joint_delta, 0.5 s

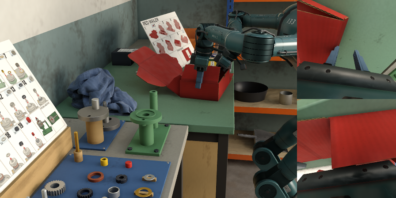R joints 89 30 -102 126 -133 84 -78, 430 -62 24, 57 4 -82, -2 100 3, 3. L joints 98 51 -95 110 92 -82 59, 456 192 82, 13 -9 -99, 1 100 -9, 43. Torso joints 281. Base. Camera 309 1572 523, 23 -91 -34, -97 -24 -3

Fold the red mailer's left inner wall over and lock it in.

R499483498489497517517497 L497545507492513489444498 B500500500
